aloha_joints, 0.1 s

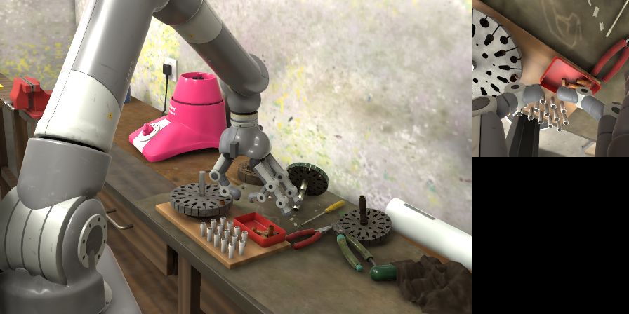R joints -49 31 -14 98 -12 61 67, 514 336 83, 4 -4 -100, 66 -75 6, 18, tips 0 -23 158, 30 113 166, 0 19 160, -30 111 168. Torso joints 630. Camera -4 -672 611, 41 84 -35, 91 -42 5
[-0.854, 0.537, -0.242, 1.705, -0.206, 1.060, 1.164, 0.12, 0.000, -0.023, 0.158, 0.030, 0.113, 0.166, 0.000, 0.019, 0.160, -0.030, 0.111, 0.168, 0.630]

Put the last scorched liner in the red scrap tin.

[-0.975, 0.534, -0.243, 1.725, -0.334, 1.013, 1.174, 0.13, 0.000, -0.024, 0.158, 0.030, 0.123, 0.158, 0.000, 0.020, 0.160, -0.030, 0.122, 0.159, 0.630]
